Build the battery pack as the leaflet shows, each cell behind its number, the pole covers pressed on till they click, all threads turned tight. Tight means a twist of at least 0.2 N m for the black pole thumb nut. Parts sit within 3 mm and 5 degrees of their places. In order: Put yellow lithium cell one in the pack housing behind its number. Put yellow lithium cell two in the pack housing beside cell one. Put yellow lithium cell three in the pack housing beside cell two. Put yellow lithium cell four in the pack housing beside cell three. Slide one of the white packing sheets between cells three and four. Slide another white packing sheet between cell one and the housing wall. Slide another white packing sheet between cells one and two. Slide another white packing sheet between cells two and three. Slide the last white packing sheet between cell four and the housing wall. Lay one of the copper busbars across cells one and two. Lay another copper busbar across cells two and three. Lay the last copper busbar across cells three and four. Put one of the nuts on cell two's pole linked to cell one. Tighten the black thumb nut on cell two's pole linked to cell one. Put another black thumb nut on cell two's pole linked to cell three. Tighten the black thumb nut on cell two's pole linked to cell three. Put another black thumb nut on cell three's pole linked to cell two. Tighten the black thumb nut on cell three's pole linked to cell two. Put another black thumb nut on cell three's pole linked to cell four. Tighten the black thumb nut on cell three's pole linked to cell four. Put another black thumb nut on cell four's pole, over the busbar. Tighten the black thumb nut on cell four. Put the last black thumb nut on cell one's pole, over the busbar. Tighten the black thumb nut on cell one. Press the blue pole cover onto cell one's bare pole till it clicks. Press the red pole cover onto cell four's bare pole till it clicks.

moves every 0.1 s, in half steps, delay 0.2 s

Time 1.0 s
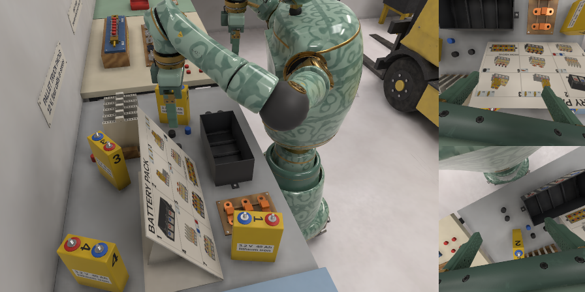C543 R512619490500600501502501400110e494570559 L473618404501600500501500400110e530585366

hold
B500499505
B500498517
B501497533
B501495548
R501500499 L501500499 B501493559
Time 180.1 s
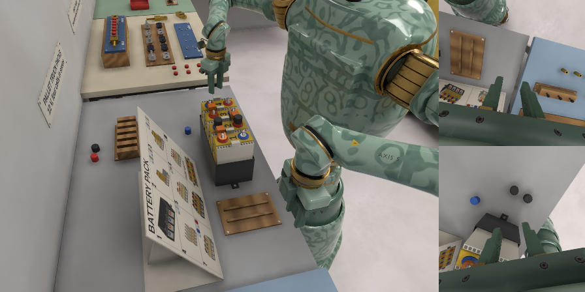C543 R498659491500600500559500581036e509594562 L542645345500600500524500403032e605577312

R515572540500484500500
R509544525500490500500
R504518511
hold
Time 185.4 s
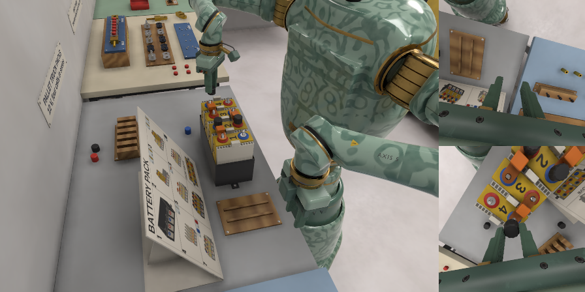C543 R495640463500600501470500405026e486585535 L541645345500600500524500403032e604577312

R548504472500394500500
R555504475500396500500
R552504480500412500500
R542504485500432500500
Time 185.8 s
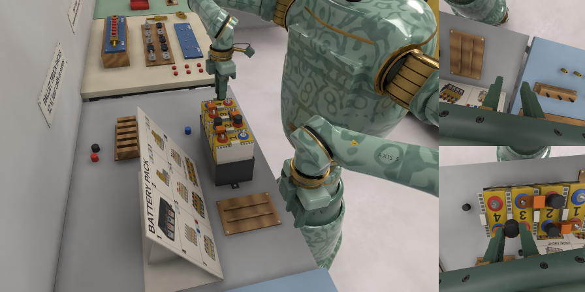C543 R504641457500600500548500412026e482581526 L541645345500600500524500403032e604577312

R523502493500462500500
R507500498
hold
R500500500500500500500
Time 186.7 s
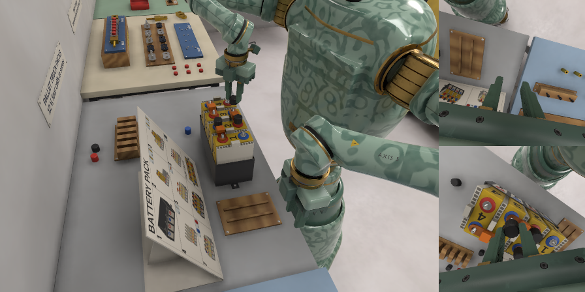C543 R512642453499600500585500448026e480579518 L541645345500600500524500403032e604577312

R500528500500508500500
R500516500500548500500
R500506500498590499500
R502506501498610499500
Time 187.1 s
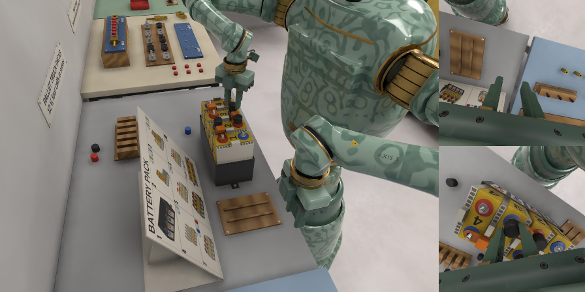C543 R512648453500600500585500447026e480583517 L541645345500600500524500403032e604577312

R502506501498614499500
R502506501498614499500
R502506501498614499500
R502506501497614500500e505542504
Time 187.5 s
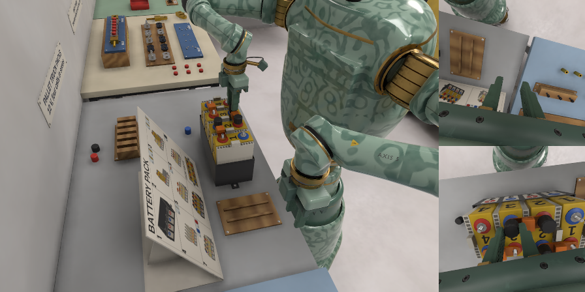C543 R512648453500600501525501403026e480588518 L541645345500600500524500403032e604577312

R502506501497614500500
R502506501497614500500
R503506500497614500500
R503506500497614500500
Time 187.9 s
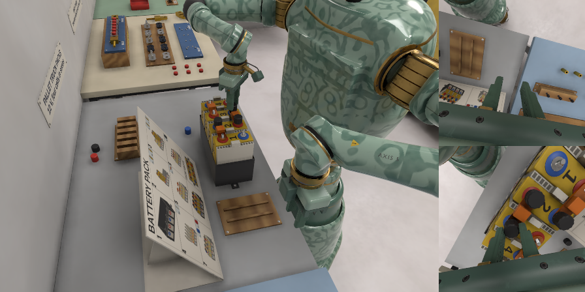C543 R512648453500600501444501417026e480596518 L541645345500600500524500403032e604577312

R503506500497614500500e510546500
R503506500500614500500
R501506498500614500500
R501506498497614500500e504518501
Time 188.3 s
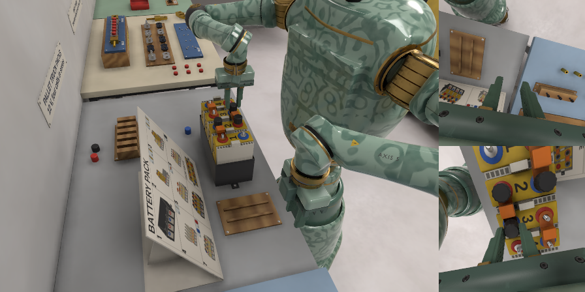C543 R512648454500600500403500478026e482603518 L541645345500600500524500403032e605577312

R501506498497614500500e502504501
R500506500500614500500e502506501
R500506500500614500500e503508500
R500506500500614500500e502504501
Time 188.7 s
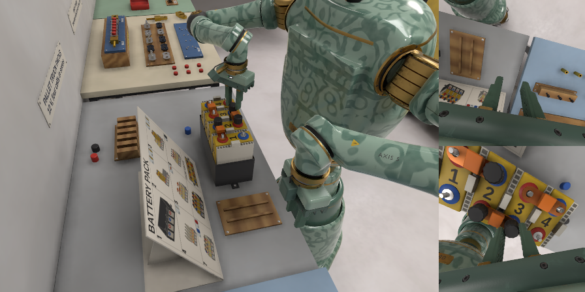C543 R512648453500600500426500567026e482607518 L542645345500600500524500403032e605577312

R500506500498614499500e502502501
R498506499498614499500e502502501
R498506499498614499500e502504501
R500506500500614500500e502506501
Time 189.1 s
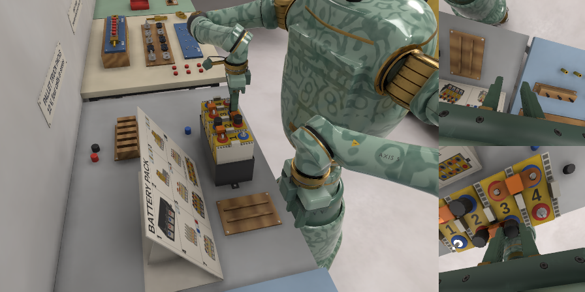C543 R513648453500600500501500600026e483608518 L542645345500600500524500403032e604577312

R499506502500614500500e502506501
R499506502499614502500
R499504502499606502500
R499504502500566500500
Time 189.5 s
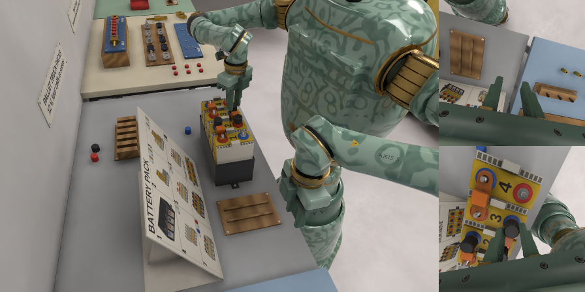C543 R512648453500600500576500565026e483608517 L542645345500600500524500403032e604577312

R500504503500526500500
hold
hold
R500504503500450500510
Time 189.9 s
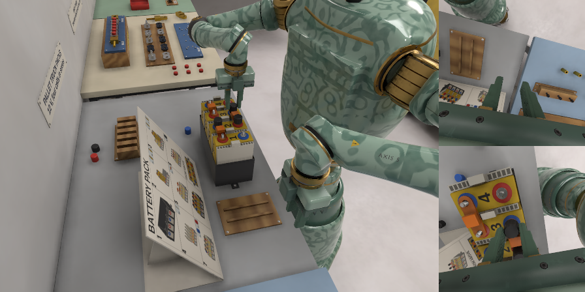C543 R512648453500600500598500520026e484612517 L542645345500600500524500403032e605577312

R500504503500400500507
R499502502500382500500
R500498500500382500500
R501496498500382500500
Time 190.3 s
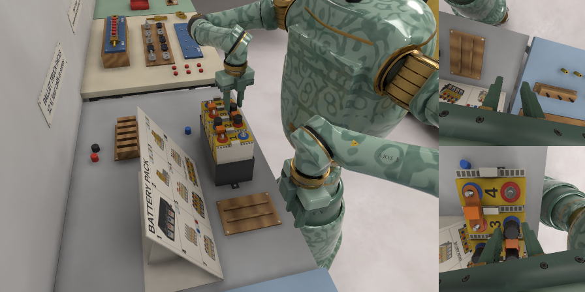C543 R512649453500600500585500553033e483609518 L541645345500600500524500403032e604577312

R502496497500380500500
R502498497500380500500
R500498500500382500500
R500500503500382500500
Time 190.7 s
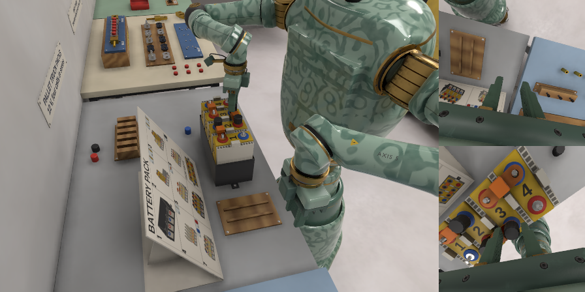C543 R512649453500600500511500599033e481600518 L541645345500600500524500403032e604577312

R502500501500382500500
R501498498500382500500
R500498500500382500500
R500498500500382500500
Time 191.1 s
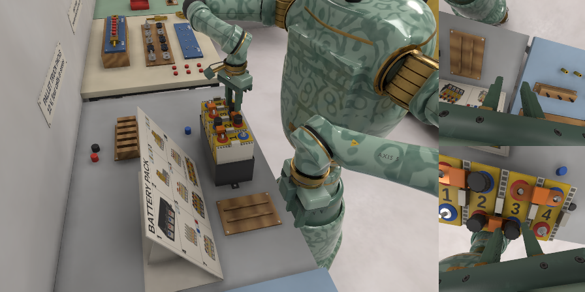C543 R512649453500600500429500570033e480593518 L541645345500600500524500403032e605577312

R500498500500382500500
R500500500500382500500
R500500500500382500500
R500498500502380501500
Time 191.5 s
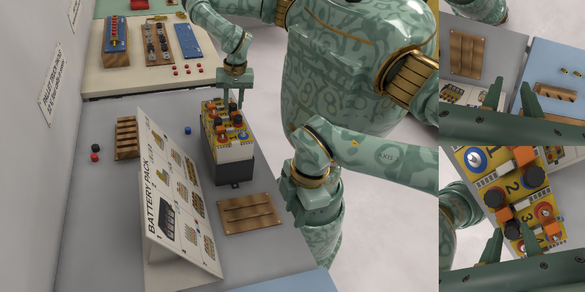C543 R512649453500600500401500488033e480585517 L541645345500600500524500403032e605577312

R502498501502380501500
R502500501500382500500
R500500500500382500500
R500498500500382500500
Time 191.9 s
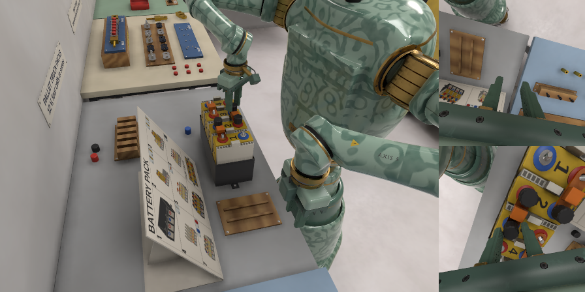C543 R512649453500600501447500415033e480579516 L541645345500600500524500403032e605577312

R500498500502382501500
R502500501502380501500
R501500498500390500500
R500498500500432500500
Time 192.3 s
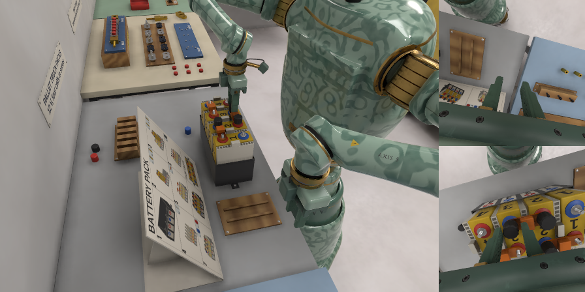C543 R512649453500600500533500406033e480573515 L541645345500600500524500403032e604577312

R500498500500476500500
R502498501500496500500
hold
R500500500500508500467
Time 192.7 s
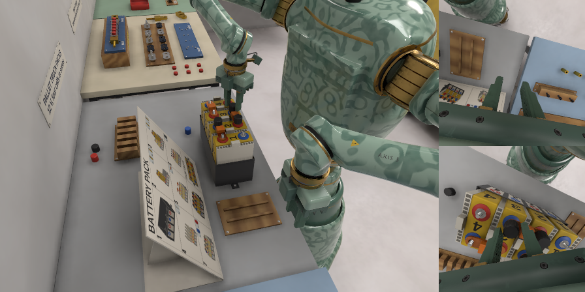C543 R512649453500600500577500436033e481569514 L541645345500600500524500403032e605577312

R500500500500550500500
R502500501500596500500
R502500501500616500500
R503500500498618499500
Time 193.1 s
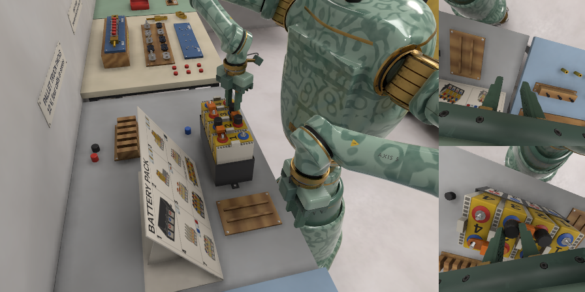C543 R512649453500600500566500425026e481570514 L541645345500600500524500403032e604577312

R503500500498618499500
R503500500498618499500
R501500498498620499500
R502500497497620498500
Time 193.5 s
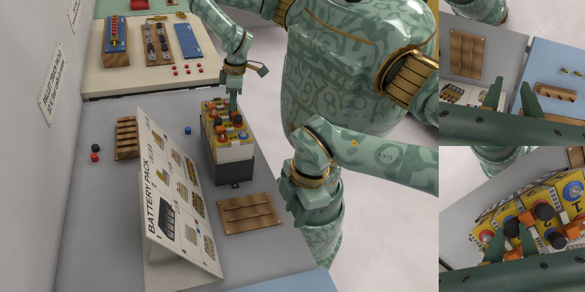C543 R512649453499600501484500401026e480576515 L541645345500600500524500403032e605577312

R502500497496618499500
R502500497497618500500
R501500496497618500500e500526503
R500500497497618500500
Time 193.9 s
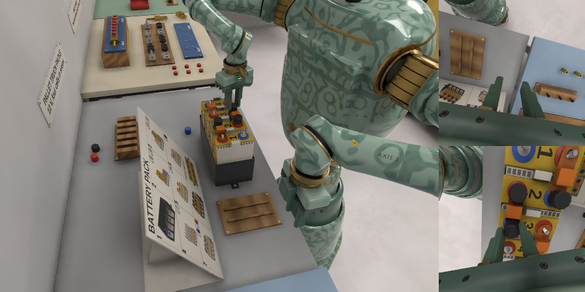C543 R512649453500600501413500451026e480583517 L541645345500600500524500403032e605577312

R500500497497620500500
R500500497497620500500
R500500497497618500500
R498500499497618500500
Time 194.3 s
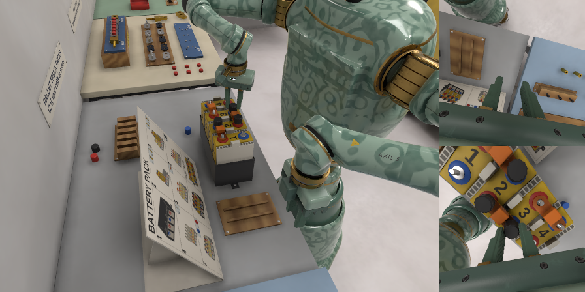C543 R512649453500600501407500538026e480589517 L542645345500600500524500403032e605577312

R498500499497620500500
R498500499500620500500
R498500499498618499500
R497500500497620500500
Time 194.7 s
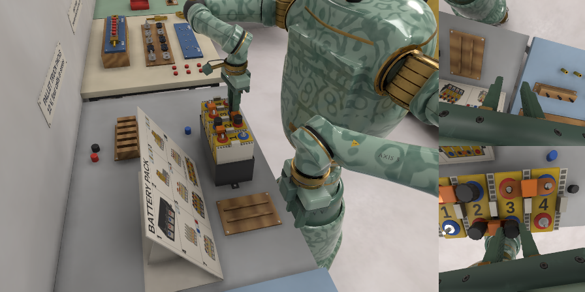C543 R513649453500600500472500596026e480597518 L542645345500600500524500403032e605577312

R497500500499620502500
R497500500499620502500
R499500502499618502500
R499500502499610502500
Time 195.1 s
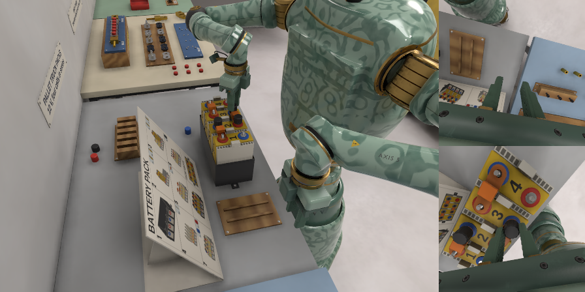C543 R512649453500600500558500582026e482605518 L542645345500600500524500403032e605577312

R499500502500570500500
hold
hold
R502500501499500502500
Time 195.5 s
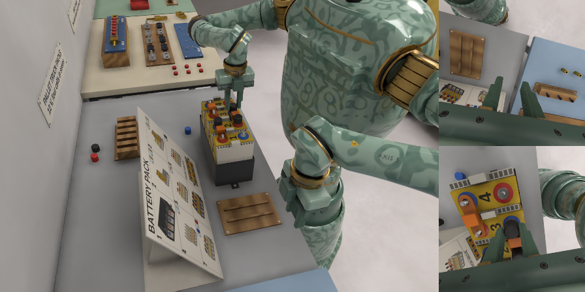C543 R512649453500600500598500521026e483611517 L541645345500600500524500403032e605577312

hold
hold
R502500501500448500510
R500500500500398500507
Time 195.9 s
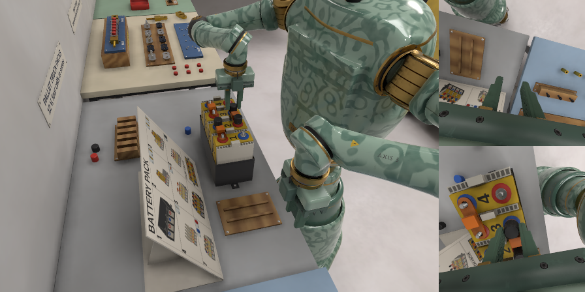C543 R512649453500600500598500519026e484611517 L541645345500600500524500403032e604577312

R500498500499382502500
R500498500500382500500
R500498500502382501500
R500498500500382500500
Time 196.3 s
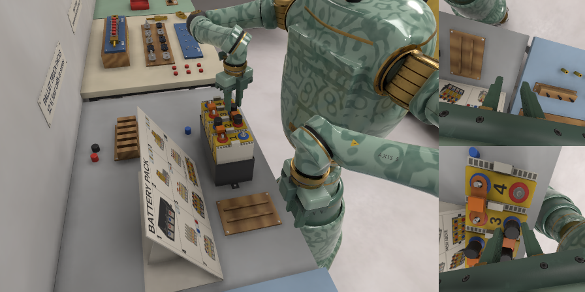C543 R512649453500600500570500571033e482606518 L541645345500600500524500403032e604577312

R502500501500382500500
R502500501500382500500
R500498500500382500500
R500498500500382500500
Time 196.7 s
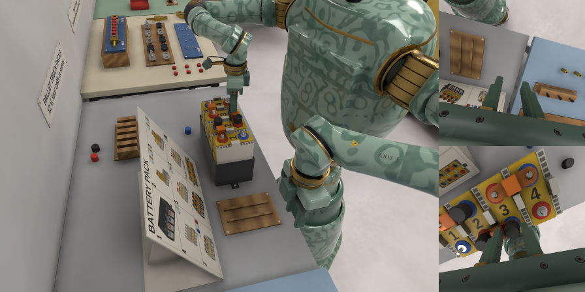C543 R512649453500600500489500599033e480598518 L541645345500600500524500403032e604577312

R500498500500382500500
R500498500500380500500
R500498500500382500500
R500498500500382500500
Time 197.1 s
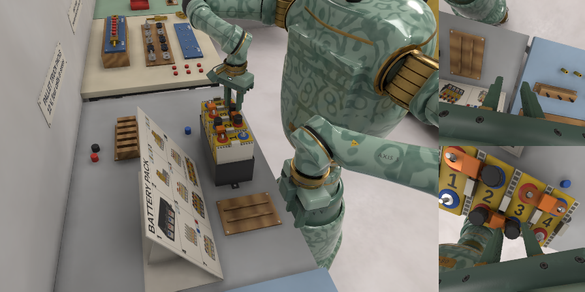C543 R512649453500600500415500553033e480590517 L541645345500600500524500403032e604577312

R500500500500382500500
R500500500500380500500
R500498500500380500500
R501498498500382500500
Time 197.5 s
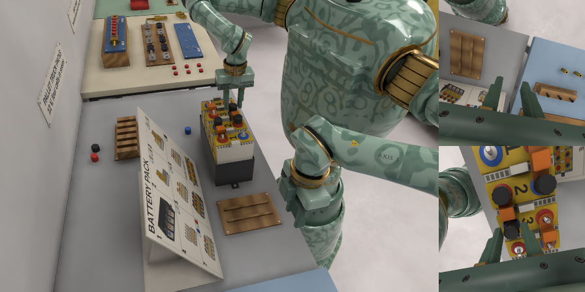C543 R512649453500600500406500467033e480583517 L541645345500600500524500403032e604577312

R503498500500382500500
R500498500502382501500
R500500500502382501500
R500500500500390500500
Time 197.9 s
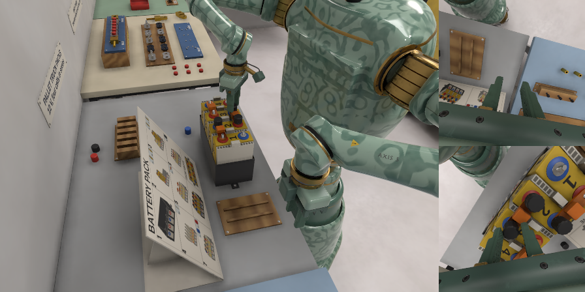C543 R512649453500600500467500405033e480577515 L541645345500600500524500403032e604577312

R502498501500430500500
hold
hold
R500500500
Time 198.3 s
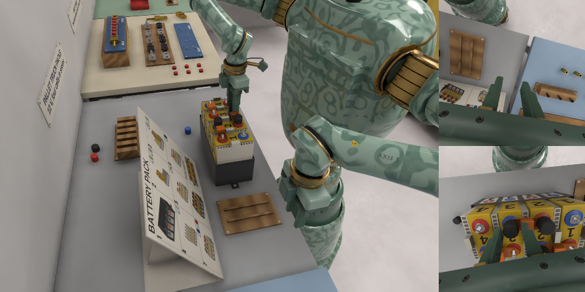C543 R512649453500600500540500408033e480572514 L541645345500600500524500403032e604577312

R500500500500508500467
R500500500500550500500
R502500501498594499500
R500500500498614499500
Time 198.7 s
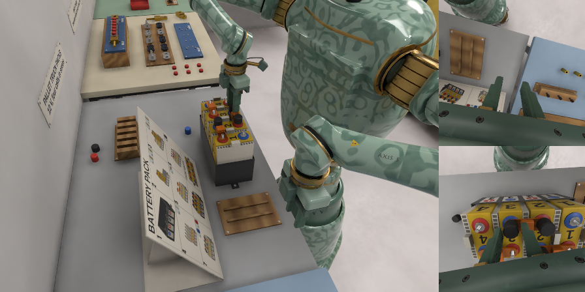C543 R512649453500600500539500408028e480572514 L541645345500600500524500403032e604577312

R501500498498618499500
R501500498498620499500
R501498498498620499500
R501498498497620500500
